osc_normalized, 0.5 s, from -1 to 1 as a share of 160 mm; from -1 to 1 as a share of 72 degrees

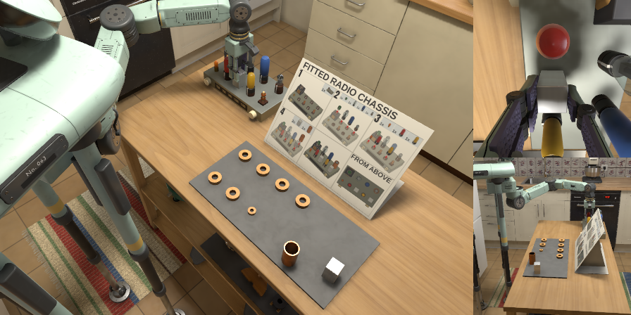R 777 -146 107, 0 0 -100, 92 -39 0, 33. Base. Camera -177 -581 908, 57 27 -77, 42 -91 0

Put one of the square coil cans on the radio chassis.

[0.001, 0.001, -0.040, 0.000, 0.000, 0.000, 0.63, 0.000, 0.000, 0.000]
